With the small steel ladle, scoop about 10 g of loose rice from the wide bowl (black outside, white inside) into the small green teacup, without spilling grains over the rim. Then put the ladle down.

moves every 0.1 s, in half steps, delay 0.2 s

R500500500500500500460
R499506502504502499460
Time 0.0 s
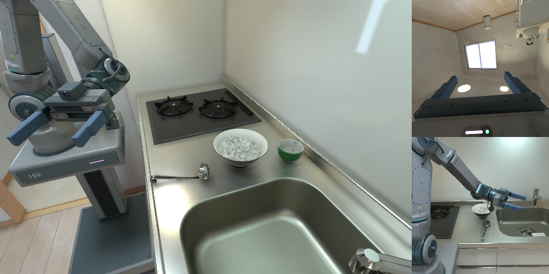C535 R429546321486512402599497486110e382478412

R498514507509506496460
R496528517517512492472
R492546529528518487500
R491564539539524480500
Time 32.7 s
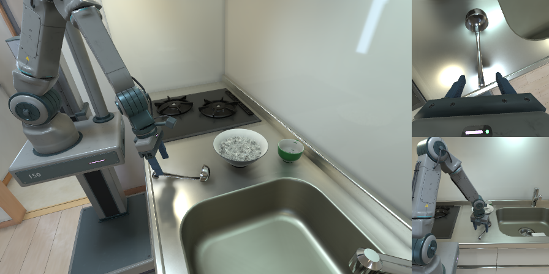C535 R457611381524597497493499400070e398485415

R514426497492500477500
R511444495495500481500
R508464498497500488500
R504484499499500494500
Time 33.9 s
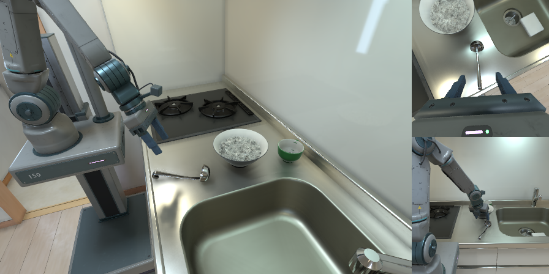C535 R460594380541591492492495400070e380478413

hold
hold
hold
hold
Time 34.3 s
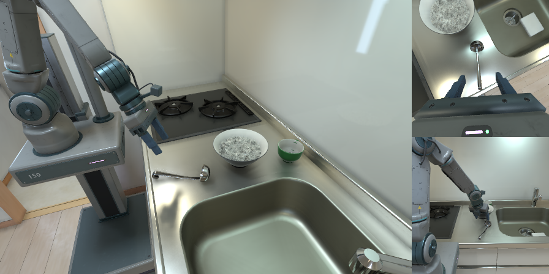C535 R460594380541591492492495400070e380478413

done
